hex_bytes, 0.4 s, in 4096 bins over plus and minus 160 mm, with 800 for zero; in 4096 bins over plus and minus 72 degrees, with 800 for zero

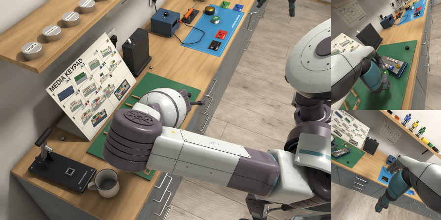R 486 692 1161, 0 100 0, -86 0 51, 119, tips 21 -14 152, 30 130 154, 6 130 155. L 31 1021 851, -4 100 8, 30 9 -95, 3, tips 24 -40 133, 27 -72 136, 9 -55 81. Camera 1097, 1 77 64, 100 -1 0

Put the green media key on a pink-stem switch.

8008008008008008000008008008008008008008008008008506BB81D801847B1AFFF800800800800800800800800800
